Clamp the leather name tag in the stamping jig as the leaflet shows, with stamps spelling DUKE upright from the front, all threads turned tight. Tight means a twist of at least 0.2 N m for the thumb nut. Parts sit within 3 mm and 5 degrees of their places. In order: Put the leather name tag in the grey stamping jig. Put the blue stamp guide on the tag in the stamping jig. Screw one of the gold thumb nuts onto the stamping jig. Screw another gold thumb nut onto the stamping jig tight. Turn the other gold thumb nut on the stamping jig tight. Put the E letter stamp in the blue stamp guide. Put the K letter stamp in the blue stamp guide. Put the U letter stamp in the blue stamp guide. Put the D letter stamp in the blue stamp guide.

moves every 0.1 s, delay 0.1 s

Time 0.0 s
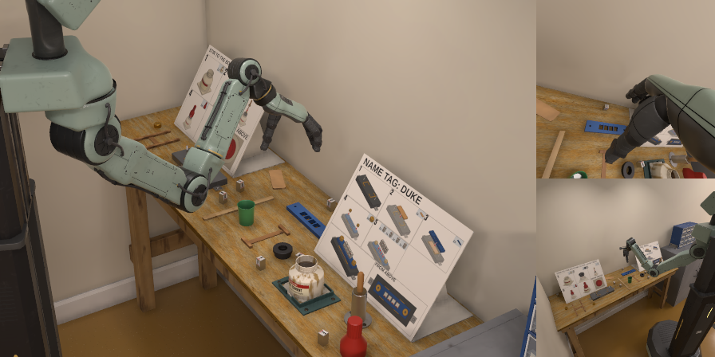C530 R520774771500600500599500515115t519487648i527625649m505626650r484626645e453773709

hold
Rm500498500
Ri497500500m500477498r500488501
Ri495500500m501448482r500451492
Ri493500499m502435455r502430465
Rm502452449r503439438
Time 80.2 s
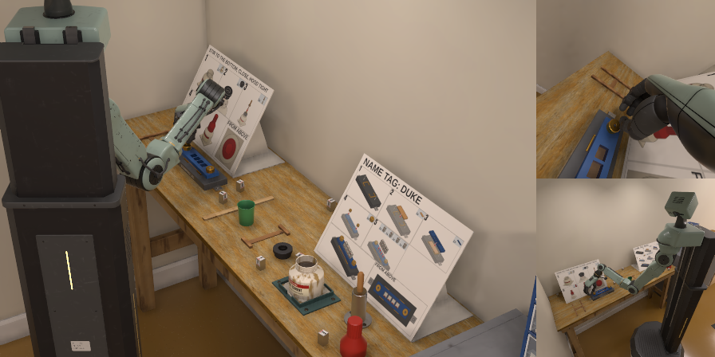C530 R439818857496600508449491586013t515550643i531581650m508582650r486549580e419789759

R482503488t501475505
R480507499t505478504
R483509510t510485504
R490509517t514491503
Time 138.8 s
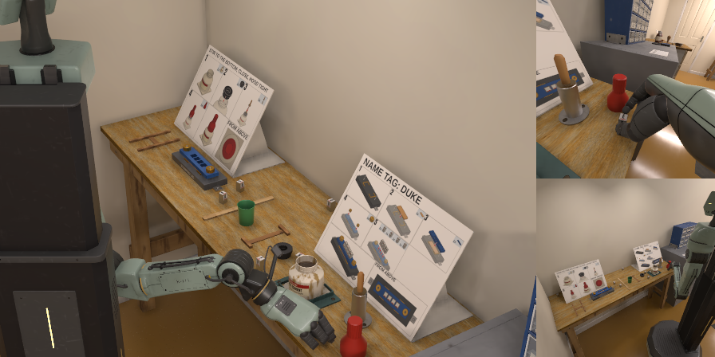C530 R538826635547585522564484425010t520536649i521579650m508552590r487548580e407803661

Rt500504500i500497500
Rt500504500i500497501
Rt500504500i500497500
Rt500505500i500495500
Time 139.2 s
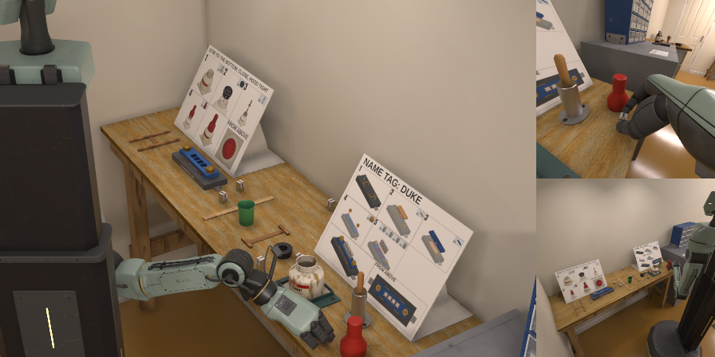C530 R538826635547585522564484425005t520540649i521576650m508552590r487548580e407803661

Rt500501500i500498500
Rt500506498i501493498m500500499r500500499
Rt501512496i502488496m500500496r500500496
Rt501516495i502484495
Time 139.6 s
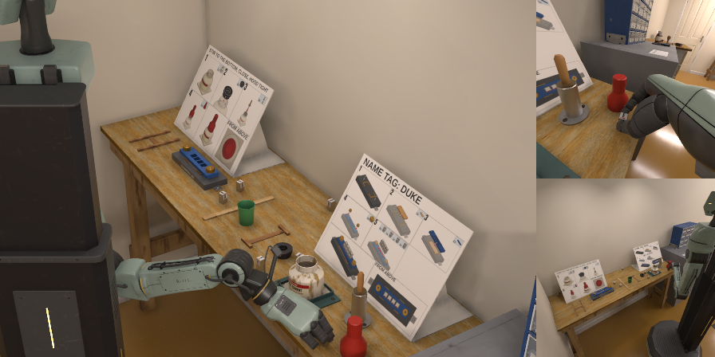C530 R538826635547585522564484425003t520541649i521574650m508552589r487548580e407803661

Ri502486496m500500496r500500496
Ri502486496m500500496r500500497
Rt502516495r500500497
Rm500500496r500500497
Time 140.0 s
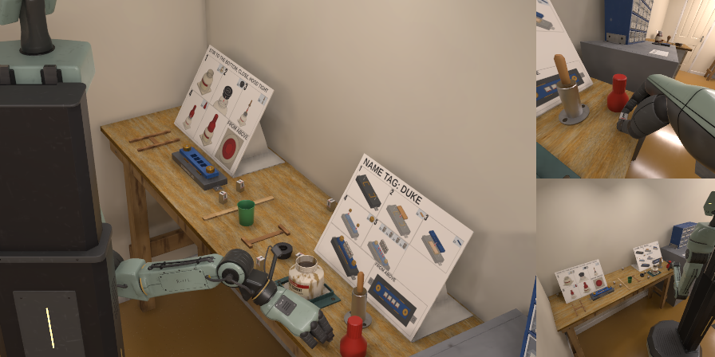C530 R538826635547585522564484425002t519542649i521573650m508552584r487549574e407803661

R500499500m500500496r500501497
R500494500
R499487502500499500500m500500496r500501497
R493481511500497500500
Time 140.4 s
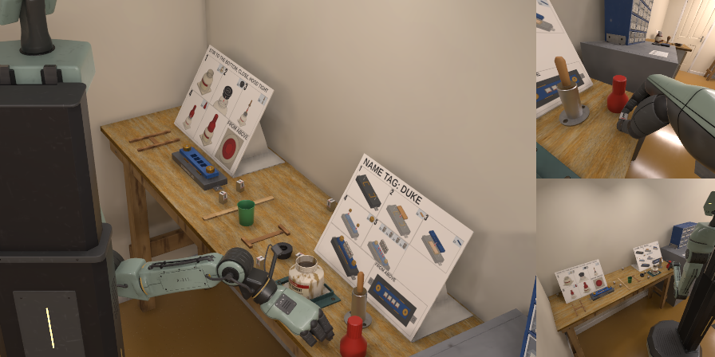C530 R538824636547585523564485425002t519542649i521573650m508553580r487549571e407803661

R485479522500495500500m500501497r500501497
R478481532500493500500
R475484539500491500500
R474486542501490500500m500501499r500501499
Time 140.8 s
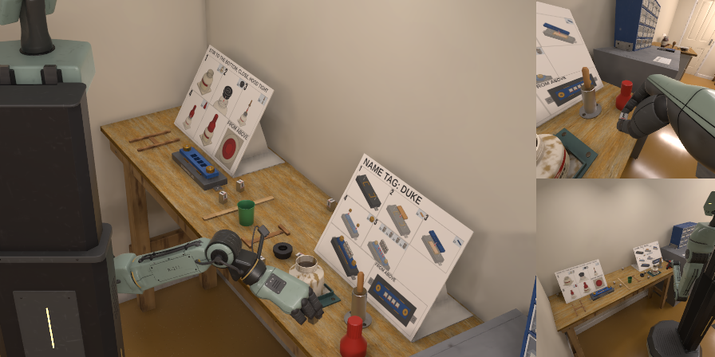C530 R530816646545585526570484431003t519542649i521573650m508554576r487550568e402803663

R473487543501490500500
R472487543500490500500
R473486543500490500500
R473487543501490501500
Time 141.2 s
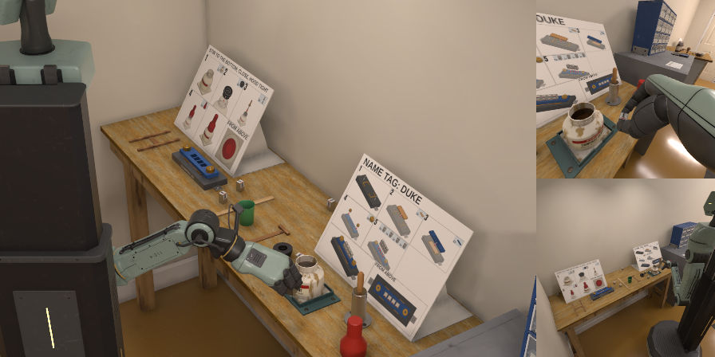C530 R516809668541585532580483443003t519542649i521573650m508554576r487551567e388804665

R474488543501490501500
R475490544501490500500
R475492545501490500500
R476493546501490500500
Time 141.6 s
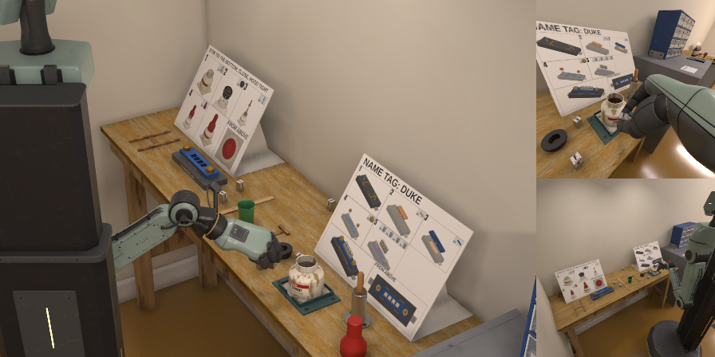C530 R504805687536585538588484454003t519542649i521573650m508554576r487551567e381803663

R477494546501490500500
R478496547501489501500
R480499548501489501500
R480499549501490500500
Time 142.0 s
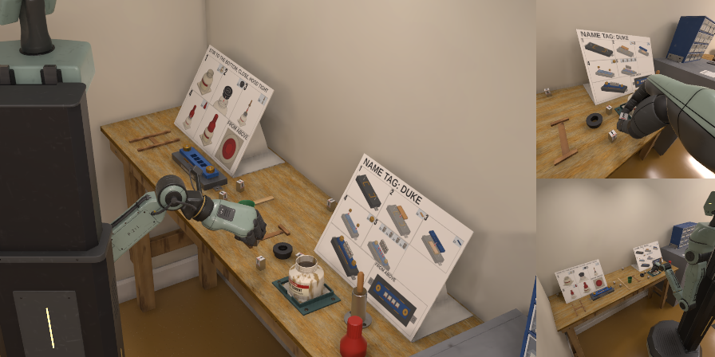C530 R494803708529586543593484468003t519542649i521573650m508554576r487551567e379803659

R480500549501490500500
R480500549501490501500
R481500549501490501500
R481500549501490500500
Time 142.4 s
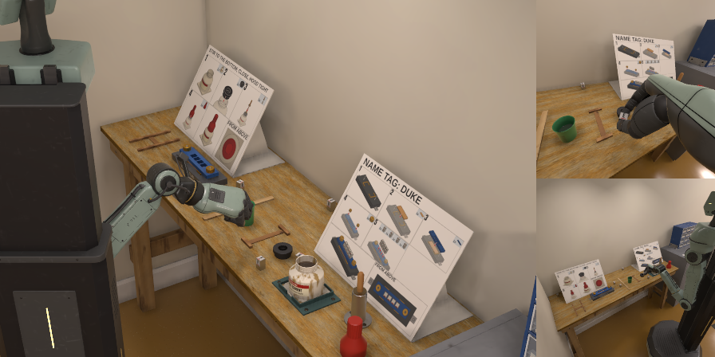C530 R484803729523586546597484481003t519542649i521573650m508554576r487551567e383803658

R480500550501490500500
R480500549501490501500
R481500548500490501500
R481500549500490500500
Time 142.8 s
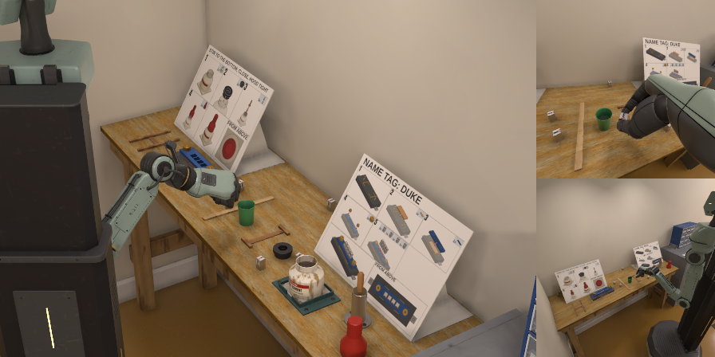C530 R476803748517586549599484493003t519542649i521573650m508554576r487551567e387804660

R480500549501490500500
R480500549501490501500
R480499549501490501500
R480499550501490500500
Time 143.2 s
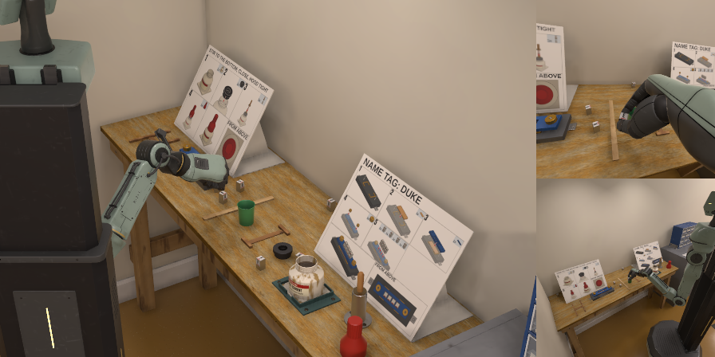C530 R467803769510586551598484507003t519542649i521573650m508554576r487551567e394804668

R480500549501490500500
R481500549501490500500
R481499549500490500500
R480499549500490501500
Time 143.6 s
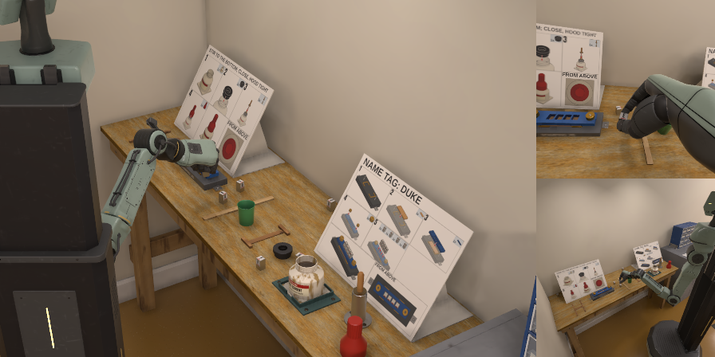C530 R458803791503586552596484522003t519542649i521573650m508554576r487551567e398802680

R481500549501490501500
R488502550501490500500
R496504550501490500500
R507508544501491500500
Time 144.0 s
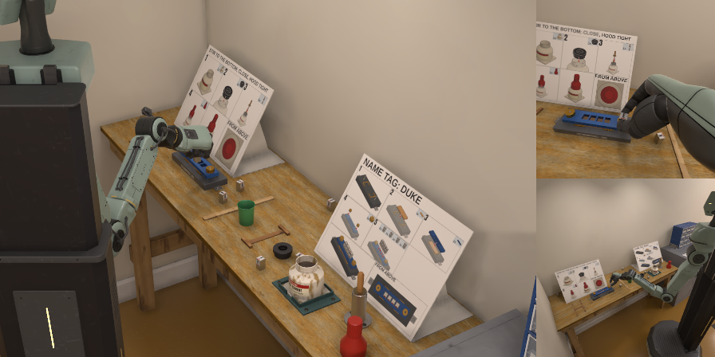C530 R450804815494586551591485537003t519542649i521573650m508554576r487551567e403798697

R516511536501493500500
R513512521501495500500
R506512508
R501507501
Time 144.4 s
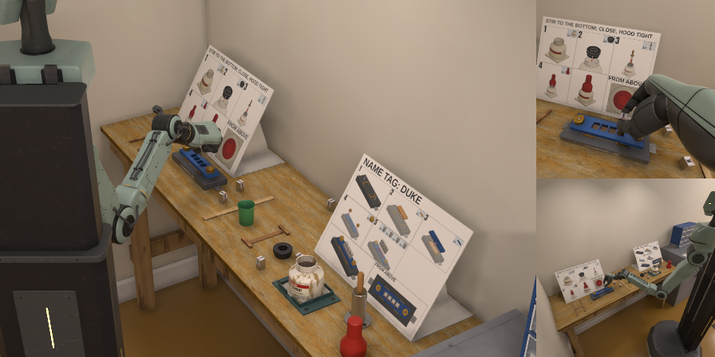C530 R454810826489586550588485544003t519542649i521573650m508554576r487551567e406795704

R500502500
Rt503516495
hold
hold
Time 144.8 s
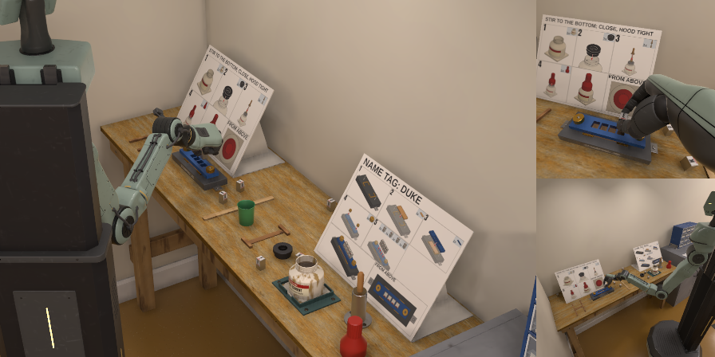C530 R454810826490585551588484544003t519542649i521573650m508554576r487551567e406795703

hold
hold
R500502500501500498500
R500504500502501496500
R499509499504502494500
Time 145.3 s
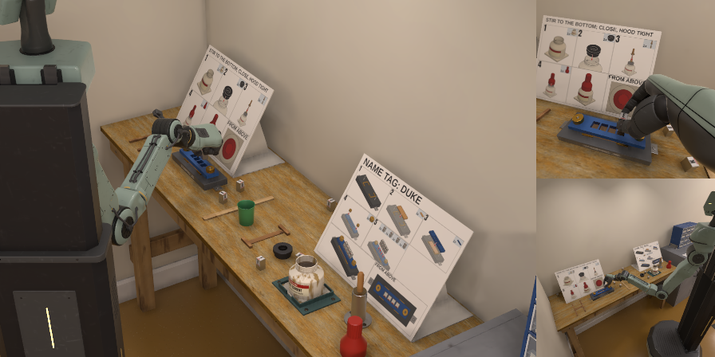C530 R455811826493585552588481543003t520542649i521573650m508554576r487551567e406796702

R499512499505502493500
R499515500504501494500
R499516500
R499514500
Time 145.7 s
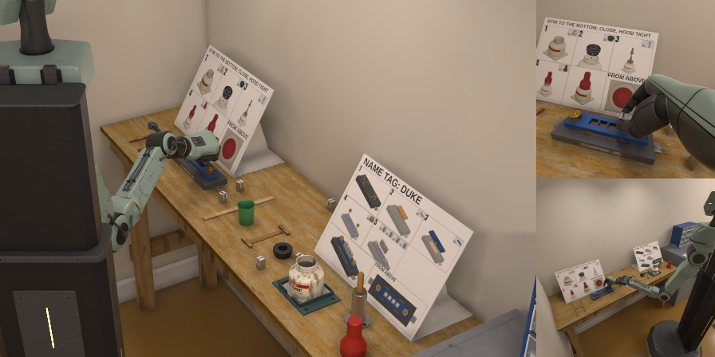C530 R455817826500582557587472541003t520542649i521573650m508554576r487551567e403797699

R500513499
R500511500
hold
hold
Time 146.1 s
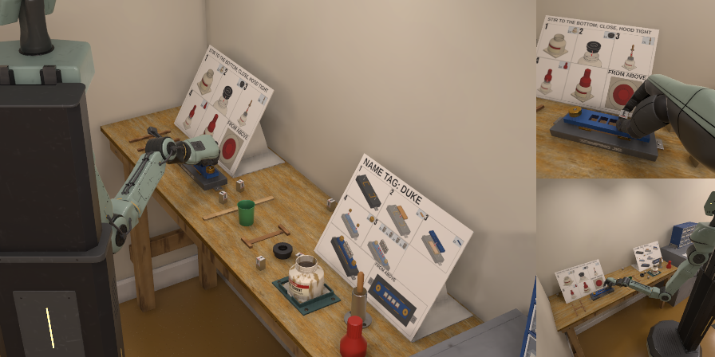C530 R454819826500582558587471541003t521543649i521574650m508554576r487551567e403798697

R501502500
R501496500
R501487501
R500479500
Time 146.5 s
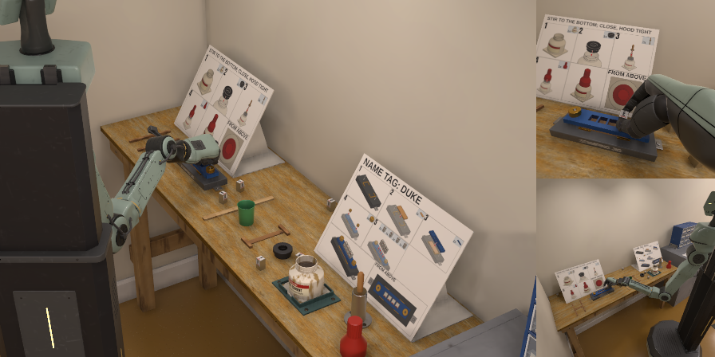C530 R455818826500582557587472541003t521542649i521574650m508554576r487551567e403798698

R499481499
R500487500
R500494501
hold
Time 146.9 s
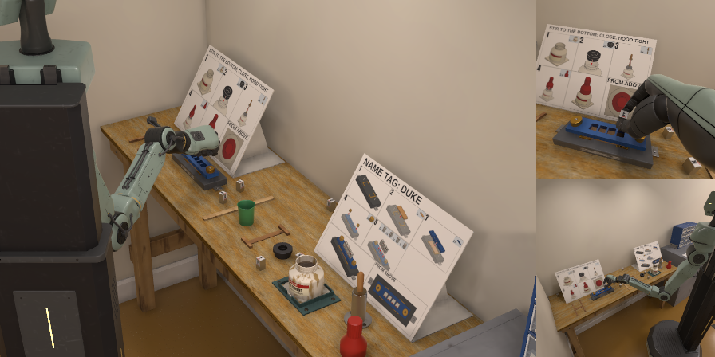C530 R455811826500582557587472541003t521542649i521574650m508554576r487551567e403797699

R500499500t500515495
hold
hold
hold
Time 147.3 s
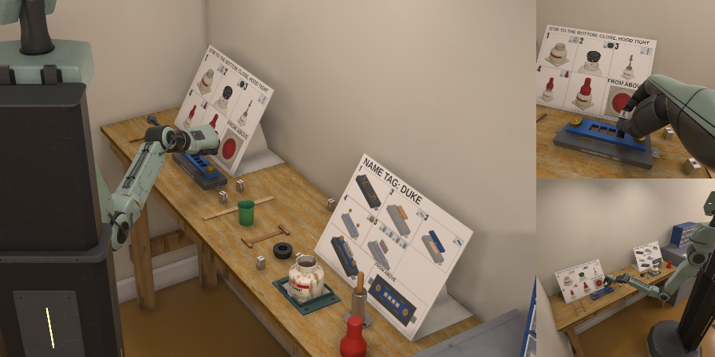C530 R455811826500582557587472541003t520543649i521574650m508554576r487551567e403797699

hold
R500503500500499501500
R501507500500498502500
R501513500499497503500
R501517500499496504500
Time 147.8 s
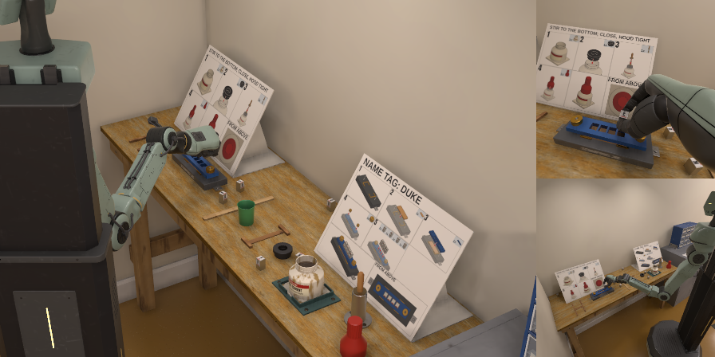C530 R455812826498582557587473542003t520543649i521574650m508554576r487551567e404797699

R502514500499497504500
R501509500500498503500
R501505501
R501504500500499500500
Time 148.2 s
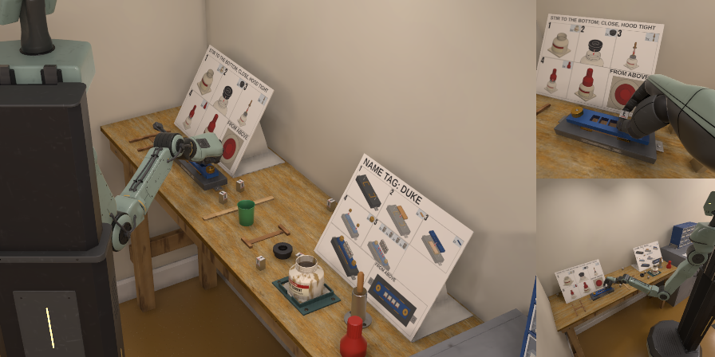C530 R455819826491583556586479546003t520543649i521574650m508554576r487551567e405797699

R500503500
R500504501
R499504501
R498504500
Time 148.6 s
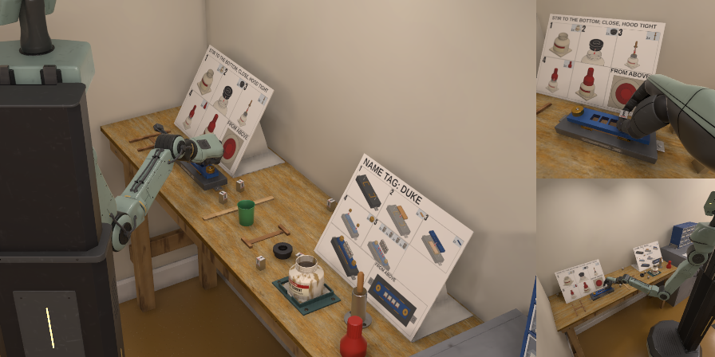C530 R455819826490582556585478547003t521543648i521574650m508554576r487551567e405797699

R499505499
hold
R500506499
R501506499
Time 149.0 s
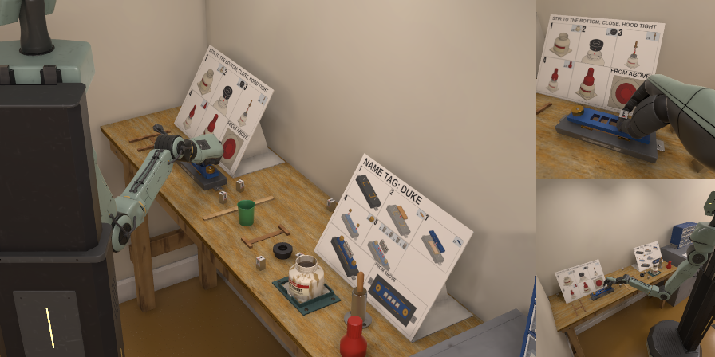C530 R455819826491582556585478547002t521543648i521574650m508554576r487551567e405797699

R501507500
R501509500t499514495i503485495
R500511500
R500513500
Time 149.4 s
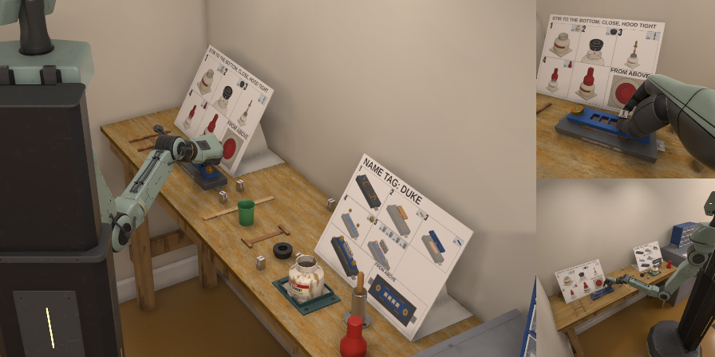C530 R455819826491582556585478547002t521543648i522574650m508554576r487551567e405797699

hold
hold
hold
R500507501
R500502500
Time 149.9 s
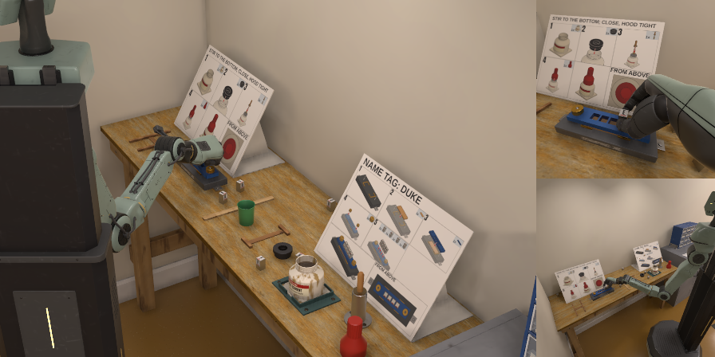C530 R455819826490582556585478547002t522544648i522575650m508554576r487551567e405797698

R500493500
R500484500
R500480501
R500487500
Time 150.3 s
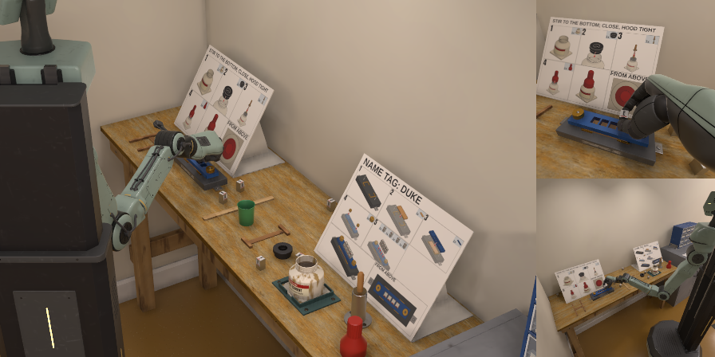C530 R455815826490583555586478547002t519543648i522575650m508554576r487551567e405797699

R500494500
hold
hold
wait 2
Rt502513496
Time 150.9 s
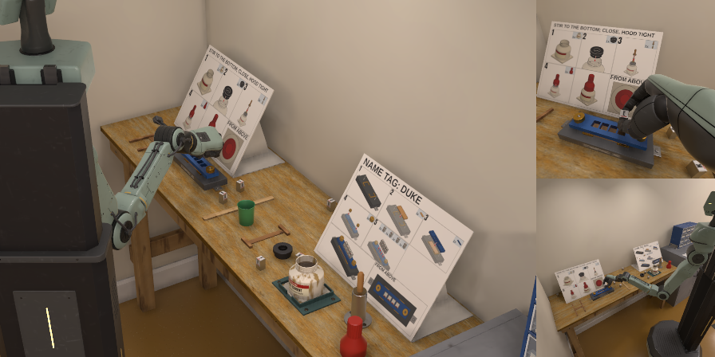C530 R455813826490583555586478547002t519543648i522575650m508554576r487551567e406796700

hold
hold
R500502500500501501500
R500506500501501502500
R500511500503501503500
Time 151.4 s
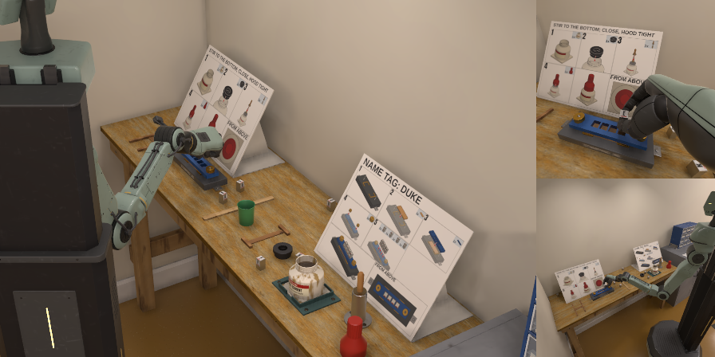C530 R455813826490583555586479547002t519543648i522575650m508554576r487551567e406796700

R500515500504502505500
R500512500503502504500
R500508500502501502500
R501505500501501501500
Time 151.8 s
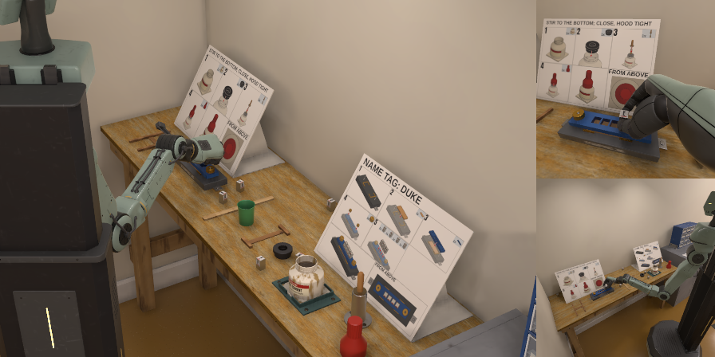C530 R455818827487580559588482544002t519543648i522575650m508554576r487551567e405797698

R501504500t503513496i502484495
R500504501
R499505502
R498505501
